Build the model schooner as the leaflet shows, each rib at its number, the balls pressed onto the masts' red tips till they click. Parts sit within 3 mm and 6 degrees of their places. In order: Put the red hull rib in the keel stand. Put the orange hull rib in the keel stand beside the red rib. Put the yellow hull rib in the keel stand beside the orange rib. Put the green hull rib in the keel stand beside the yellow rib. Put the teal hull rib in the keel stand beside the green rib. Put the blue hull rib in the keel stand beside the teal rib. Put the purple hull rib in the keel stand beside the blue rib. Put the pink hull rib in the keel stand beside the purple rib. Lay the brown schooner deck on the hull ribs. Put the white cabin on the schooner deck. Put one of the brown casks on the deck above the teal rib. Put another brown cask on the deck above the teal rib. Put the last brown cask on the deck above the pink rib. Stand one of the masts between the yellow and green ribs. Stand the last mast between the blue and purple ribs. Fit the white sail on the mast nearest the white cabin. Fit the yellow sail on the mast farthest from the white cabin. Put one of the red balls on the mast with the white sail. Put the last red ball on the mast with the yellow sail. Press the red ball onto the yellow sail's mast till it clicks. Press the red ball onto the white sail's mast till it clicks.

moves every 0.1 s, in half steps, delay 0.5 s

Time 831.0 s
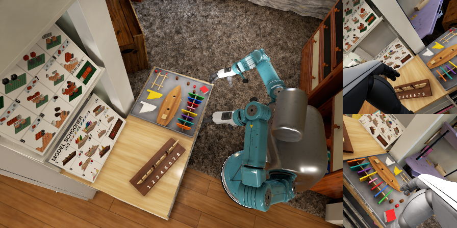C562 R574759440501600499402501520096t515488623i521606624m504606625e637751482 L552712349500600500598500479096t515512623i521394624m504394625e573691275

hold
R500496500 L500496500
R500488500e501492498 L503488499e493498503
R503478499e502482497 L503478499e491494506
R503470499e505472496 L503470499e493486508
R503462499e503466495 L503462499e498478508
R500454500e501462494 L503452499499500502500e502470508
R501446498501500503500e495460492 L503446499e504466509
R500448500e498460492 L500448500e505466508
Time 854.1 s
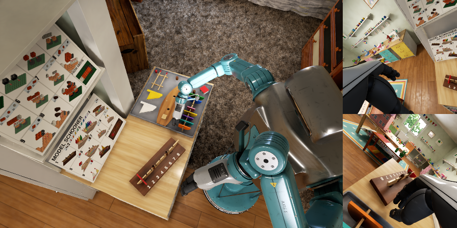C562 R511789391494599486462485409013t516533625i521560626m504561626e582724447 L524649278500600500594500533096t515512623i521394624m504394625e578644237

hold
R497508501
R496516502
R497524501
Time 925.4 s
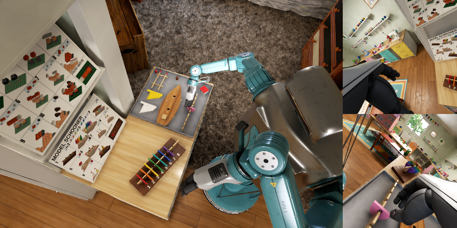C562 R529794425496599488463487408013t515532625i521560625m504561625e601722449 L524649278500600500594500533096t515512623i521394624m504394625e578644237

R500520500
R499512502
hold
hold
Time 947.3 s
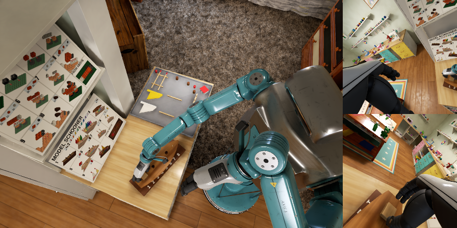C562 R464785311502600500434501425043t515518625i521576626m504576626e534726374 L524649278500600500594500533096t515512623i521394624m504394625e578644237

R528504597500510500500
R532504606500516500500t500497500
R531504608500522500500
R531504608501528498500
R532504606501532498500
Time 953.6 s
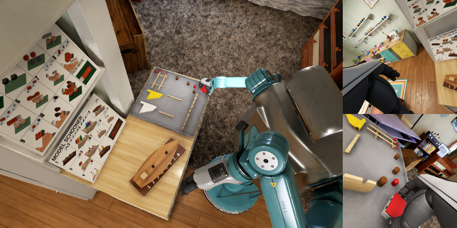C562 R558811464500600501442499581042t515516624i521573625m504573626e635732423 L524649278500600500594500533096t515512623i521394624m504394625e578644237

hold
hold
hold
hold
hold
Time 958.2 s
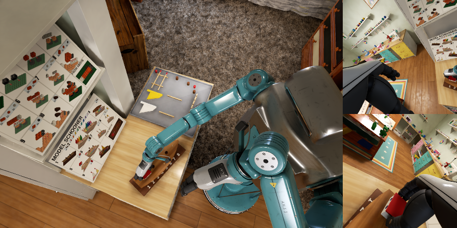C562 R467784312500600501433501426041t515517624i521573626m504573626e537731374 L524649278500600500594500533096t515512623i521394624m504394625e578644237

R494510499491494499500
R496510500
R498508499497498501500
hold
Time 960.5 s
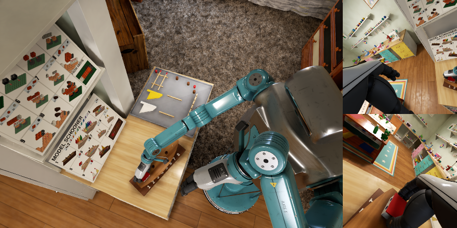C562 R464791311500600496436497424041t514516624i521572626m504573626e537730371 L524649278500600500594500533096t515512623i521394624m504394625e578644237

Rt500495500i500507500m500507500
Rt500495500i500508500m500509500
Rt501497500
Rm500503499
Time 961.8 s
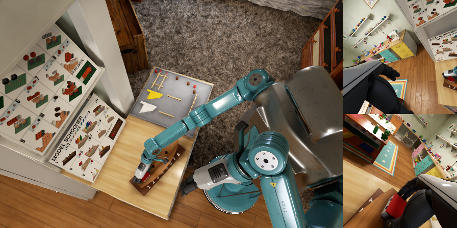C562 R464791311500600496436497424058t515511625i521583626m504583625e537730371 L524649278500600500594500533096t515512623i521394624m504394625e578644237

R543502606501518498500
R543504606500522500500
R543508606498526499500
R542510605499528497500
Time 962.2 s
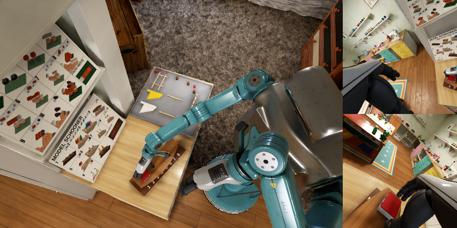C562 R467783318499600497435497424057t515511625i521583626m504583625e539734381 L524649278500600500594500533096t515512623i521394624m504394625e578644237

R542510605501528498500
R542508605501528498500
R542508605501528498500
R542508605501528498500
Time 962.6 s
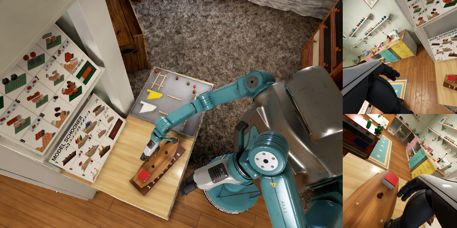C562 R475782337499600497428498431057t515511625i521583626m504583625e550741401 L524649278500600500594500533096t515512623i521394624m504394625e578644237

R542510605503528499500
R542510605503528499500
R543510603501528498500
R542508605501528498500e574484533
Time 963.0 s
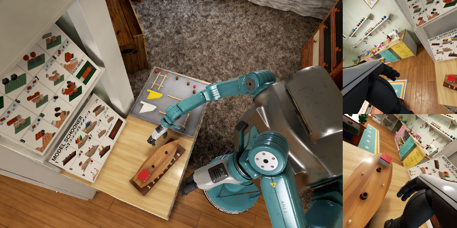C562 R484784362499600497414498449057t515511625i521583626m504583625e563743418 L524649278500600500594500533096t515512623i521394624m504394625e578644237

R542508605501530498500e573484526
R543510603501530498500e570484524
R543510603501528498500e567482520
R542510605503528499500e564482513
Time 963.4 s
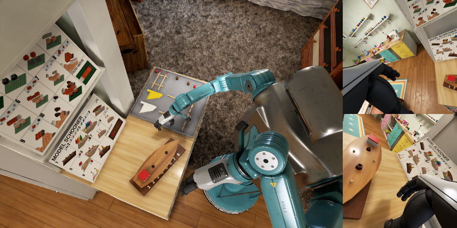C562 R493785384499600498405498467057t515511625i521583626m504583625e578740431 L524649278500600500594500533096t515512623i521394624m504394625e578644237

R542508605502528501500
R542510605501528498500
R542510605501528498500
R542510605503530499500
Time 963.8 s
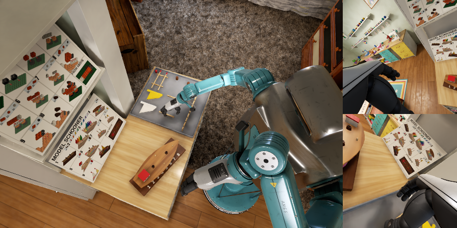C562 R502787406499600498401499488057t515511625i521583626m504583625e593737437 L524649278500600500594500533096t515512623i521394624m504394625e578644236

R543510606503530499500
R542510605503528499500
R543512603501528498500
R541516602500528500500
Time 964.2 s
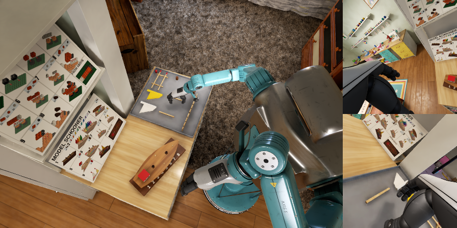C562 R510789428499600499400500508057t515511625i521583626m504583625e606732440 L524649278500600500594500533096t515512623i521394624m504394625e578644237

R539524601500524500500
R538534596501518498500
R529542571503512499500
R519542546502508501500
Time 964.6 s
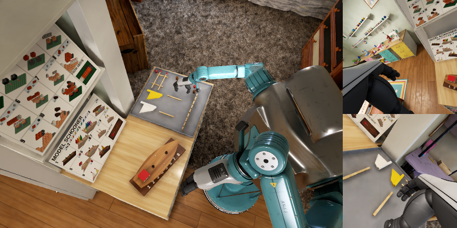C562 R519791451500600500404500529057t515511625i521583626m504583625e614730440 L524649278500600500594500533096t515512623i521394624m504394625e578644237

R508528521
hold
hold
hold
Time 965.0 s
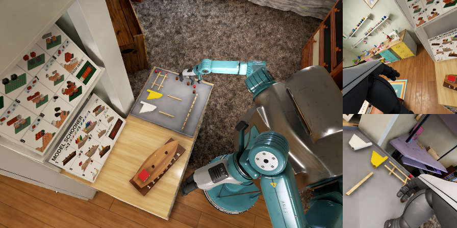C562 R527795470500600499410500544057t515511625i521583626m504583625e616727441 L524649278500600500594500533096t515512623i521394624m504394625e578644236

R503508499501500498500t500505500i500495500m500495500
R504516500501502498500t500511500i500489500m500489500
R503522502t500511500i500489500m500488500
R500524500t500511500i500494500m500489500
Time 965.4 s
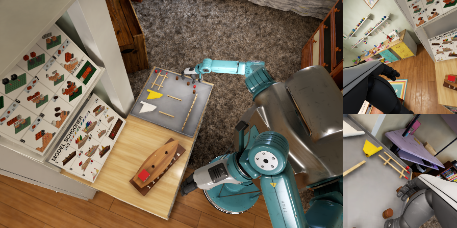C562 R530801478500600500413500548057t515511625i521583626m504583625e614728441 L524649278500600500594500533096t515512623i521394624m504394625e578644237

R500528500t500504500i500494500m500495500
R500526500t500503500m500497500
R500520500t500502499i500496499
R500512500t500507498i500494498m500497499
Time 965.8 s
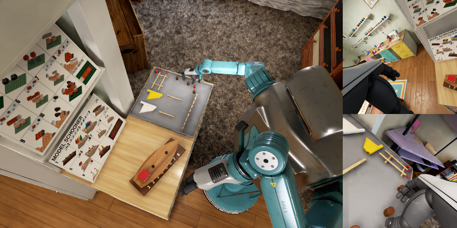C562 R530804478500600500413500549044t515517625i521576626m504576625e614729441 L524649278500600500594500533096t515512623i521394624m504394625e578644237

Rt500501500i500500499m500499500
R500502500i500501500
Rm500501501
Ri500501501m500501500
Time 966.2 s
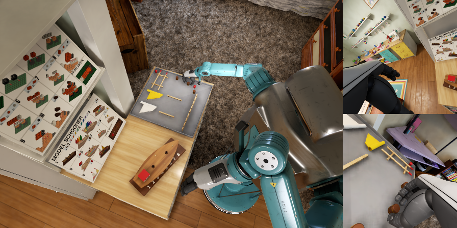C562 R531808478500600501413500549030t516524625i521569626m504569625e612731440 L524649278500600500594500533096t515512623i521394624m504394625e578644237

hold
Rt500506500i500496500m500495500
Ri500495500m500495500
Ri500495500m500495500
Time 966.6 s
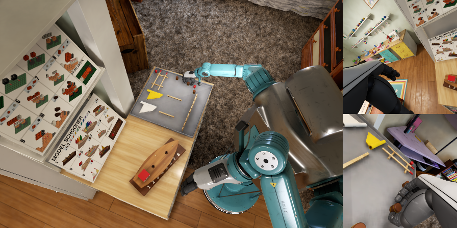C562 R530810478500600501413500549027t515526624i521567625m504567625e611732439 L524649278500600500594500533096t515512623i521394624m504394625e578644237

Rt500505500i500495500m500495500
Rt500504500i500495500m500495500
Rt500504500i500495500m500495500
Rt500502499i500499499m500499499
Rt500506498i500497499m500499499
Rt501510497i500495498m500498499
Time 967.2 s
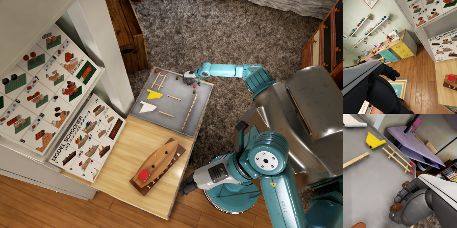C562 R531810478500600501413500549018t515531624i521564625m504563625e611732439 L524649278500600500594500533096t515512623i521394624m504394625e578644237

Rt501511497m500497499
Rt500509498
Rt500506499
hold
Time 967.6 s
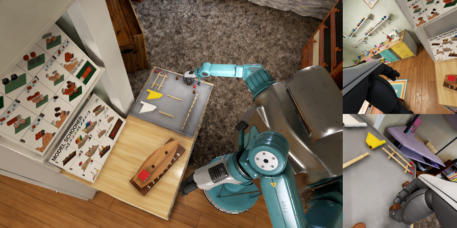C562 R531810478500600501413500549013t515532625i521560626m504560626e611732439 L524649278500600500594500533096t515512623i521394624m504394625e578644237

Rt500506498i499496499
hold
hold
hold
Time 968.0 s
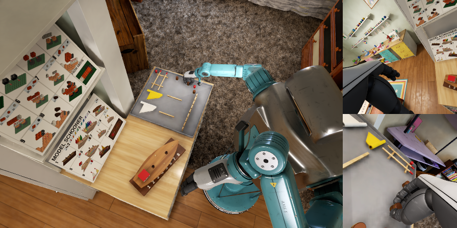C562 R531810478500600501413500549011t516534624i522560625m504561626e611732439 L524649278500600500594500533096t515512623i521394624m504394625e578644237

hold
hold
hold
R499484497500498500500
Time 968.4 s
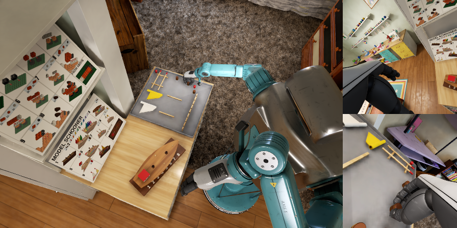C562 R531810478500600501413500549012t515534624i521560625m504560625e611732439 L524649278500600500594500533096t515512623i521394624m504394625e578644237

R500460493500496500500
R492444471500490500500
R484444439500482500500
R477452414500476500500
R474464400500470500500t500507498i500495498
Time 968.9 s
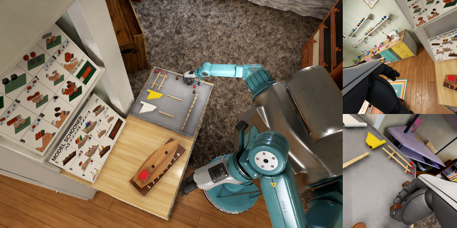C562 R531810478500600501413500549012t515534624i521560625m504560625e611732439 L524649278500600500594500533096t515512623i521394624m504394625e578644237

R473476395498466499500t501508497i500494498m500496498
R473482395498464499500t501509497
R473486395498466499500
R473486395500466500500
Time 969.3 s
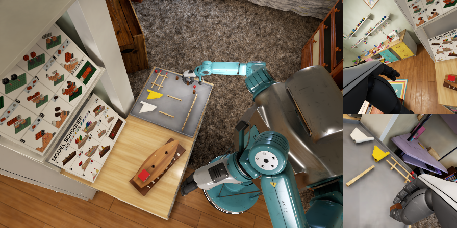C562 R528799470500600501409500540012t515534624i521560625m504560625e616728441 L524649278500600500594500533096t515512623i521394624m504394625e578644237

R470486395499464502500t500508498
R470488395497464501500t500509498
R471488394498466499500t500508498
R473488395500466500500t500507498i499496499m501497499
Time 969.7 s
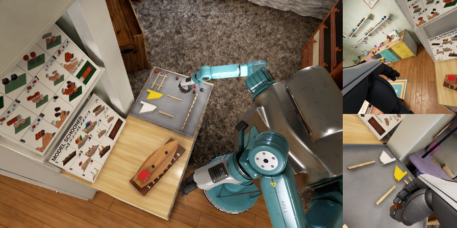C562 R523794448501600501402500517011t516534624i521559625m504560625e617727441 L524649278500600500594500533096t515512623i521394624m504394625e578644237

R473486395500464500500t500508498
R473488395498464499500t500507498
R472488396498466499500t501508498
R470488395499466502500t501509497i500494498m500496498
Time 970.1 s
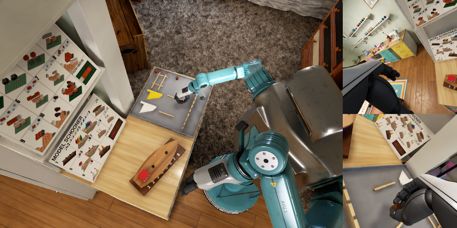C562 R518792428500600501400500495011t515534624i521559625m503560625e611729442 L524649278500600500594500533096t515512623i521394624m504394625e578644237

R471486394499466502500
R473486395498466499500
R473486395498464499500
R470488395500464500500
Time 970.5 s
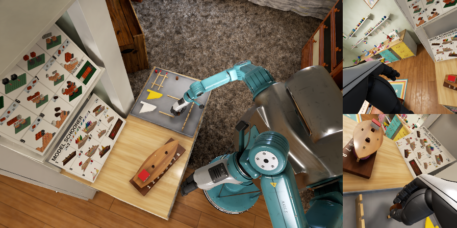C562 R511789403501600501406501467011t515534624i521560625m504560625e600731442 L524649278500600500594500533096t515512623i521394624m504394625e578644237

R471488394500466500500
R473488395498466499500
R473488395497466501500
R470490395499466502500
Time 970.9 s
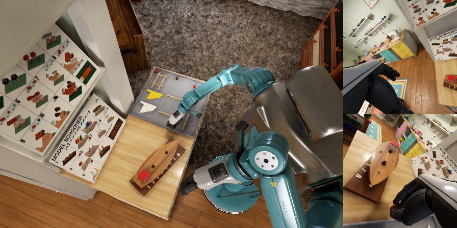C562 R506786383500600501415501447011t516534624i522559625m504560625e584735438 L524649278500600500594500533096t515512623i521394624m504394625e578644237

R470492395500468500500
R473496395498472499500
R476504408498480499500
R483514429499488502500
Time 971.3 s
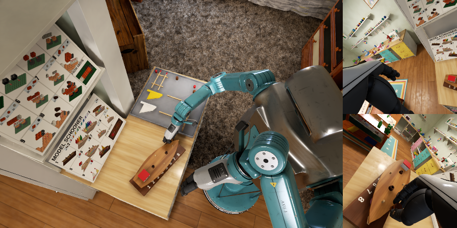C562 R500784361500600502431501427011t516534624i522559625m504560625e568739428 L524649278500600500594500533096t515512623i521394624m504394625e578644237

R489516456499494502500
Rt500508498i499495498m501497499
R499502497t500506499i499496499
hold
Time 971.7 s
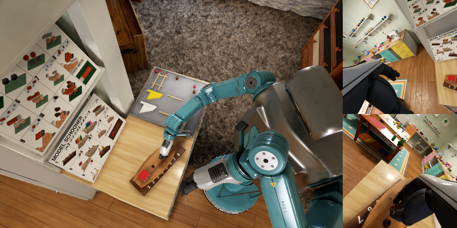C562 R494783336500600501451501413011t516534624i522559625m504560625e554741411 L524649278500600500594500533096t515512623i521394624m504394625e578644237

R500500500500500500500
hold
R497504501
R495508501
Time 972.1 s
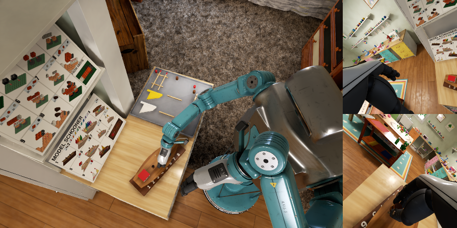C562 R492785328500600501455501411011t515534624i521559625m504560625e550741402 L524649278500600500594500533096t515512623i521394624m504394625e578644237

R495512501
R497514501
R500514500
R502512501
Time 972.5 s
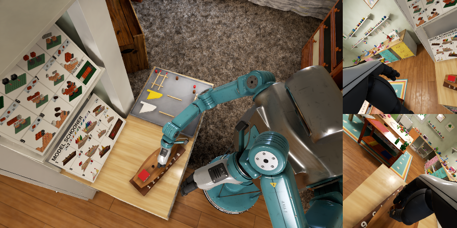C562 R492785328500600501455501411012t515533625i521559625m504560625e550741402 L524649278500600500594500533096t515512623i521394624m504394625e578644237

R502516501
R502520501
R502518501t501508497m500497499
Rt501509497m500495498
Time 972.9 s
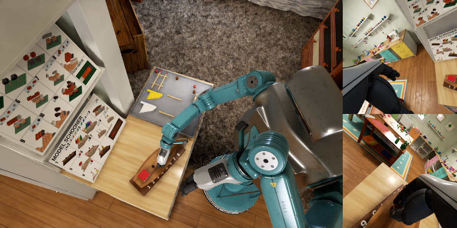C562 R491788329500600501455501411012t515533625i521559625m504560625e550741401 L524649278500600500594500533096t515512623i521394624m504394625e578644237

Rt500507498i500498499m500496499
hold
hold
R500490500t499506498m500496498
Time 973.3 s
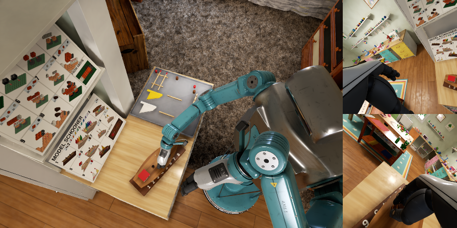C562 R492791329500600501455501411011t516533625i521558625m505561625e551742401 L524649278500600500594500533096t515512623i521394624m504394625e578644237

R500480500
R500478500
R500484500
hold
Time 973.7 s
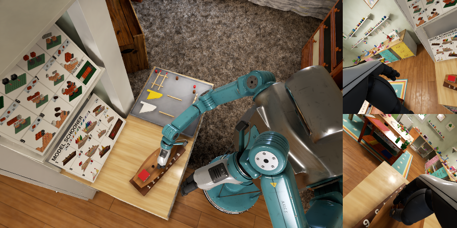C562 R491791329500600501455501411011t516534624i521558625m504561626e551742401 L524649278500600500594500533096t515512623i521394624m504394625e578644237

hold
hold
R502498501501500505500
R503496499501500514500
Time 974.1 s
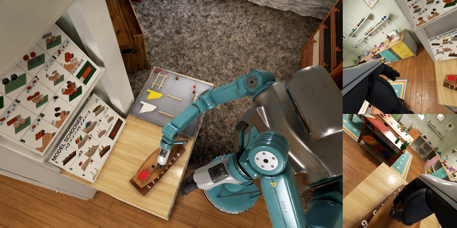C562 R491788329500600501455501411011t516534624i521558625m504561625e550742401 L524649278500600500594500533096t515512623i521394624m504394625e578644237

R507498500499500525500
R510498499498502529500
R508502498498502527500
R504502498497500520500
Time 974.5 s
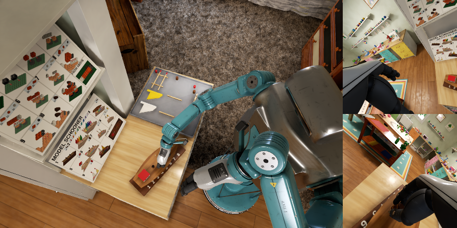C562 R491787329499600501455500411011t516534624i521558625m504561625e550741402 L524649278500600500594500533096t515512623i521394624m504394625e578644237

R503502499498500511500
hold
hold
hold
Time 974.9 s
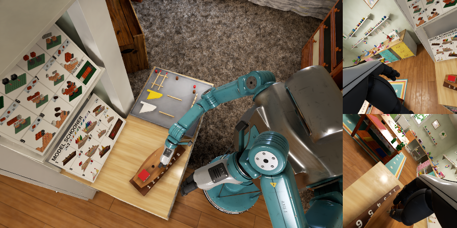C562 R492786329482598500455492411011t516534624i521558625m504561625e555744405 L524649278500600500594500533096t515512623i521394624m504394625e578644237

R498504499
R497510501
R497512501
R500514500
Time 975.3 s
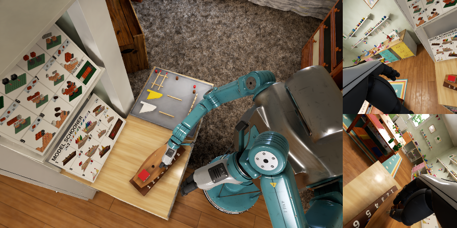C562 R492787328475597499456488411011t516534624i521558625m504561625e558745406 L524649278500600500594500533096t515512623i521394624m504394625e578644237

R501514498
R500512500
R500514500
R500518500
R502516501501500498500t499507498m501494498
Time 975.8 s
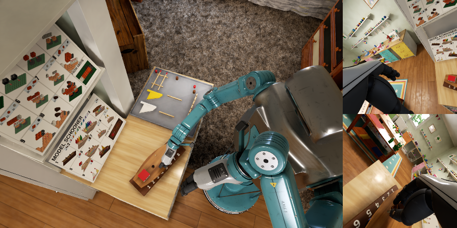C562 R492788328476597499455488411011t516534624i521558625m504561625e558745406 L524649278500600500594500533096t515512623i521394624m504394625e578644237

Rt499504499m500495498
R500502500
Rt499505499i500499500
hold
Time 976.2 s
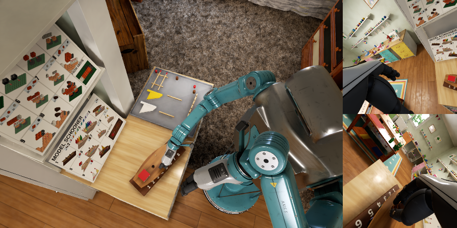C562 R492791328475597499456488411010t516534624i521558625m504561625e559746405 L524649278500600500594500533096t515512623i521394624m504394625e578644237

R499496502t499507498i500498499m501494497
R499484502m501494498
R500478500
R500480500
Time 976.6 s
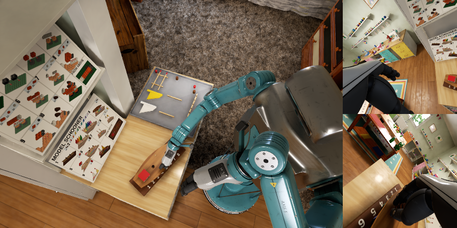C562 R492792328476597500455489411009t516535624i521556624m504561625e559746405 L524649278500600500594500533096t515512623i521394624m504394625e578644237

R498488499
R498494499
hold
hold
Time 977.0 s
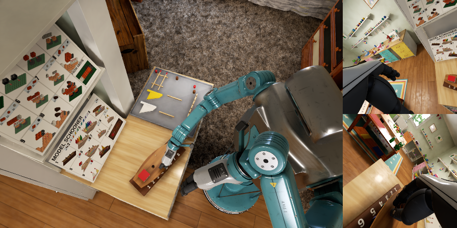C562 R492792328476597500455489411008t516535624i521555624m504561625e559746405 L524649278500600500594500533096t515512623i521394624m504394625e578644237

hold
R503504499499500495500
R505508499499500490500m500493497
R504512498501500491500
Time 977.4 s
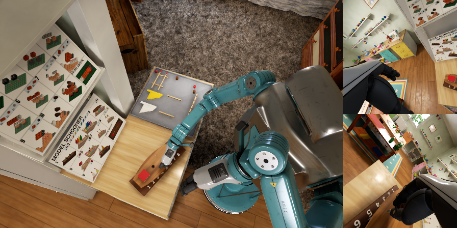C562 R492788328476597500455489411007t516536624i521554623m504561626e558745406 L524649278500600500594500533096t515512623i521394624m504394625e578644237

R503512499
R501508498
R500504500
hold
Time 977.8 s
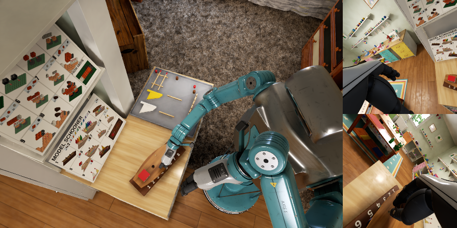C562 R492789328478598499455489411007t516536624i521554623m504561626e558745406 L524649278500600500594500533096t515512623i521394624m504394625e578644237

hold
R500500500499500497500
R499500502501500494500
R499502502
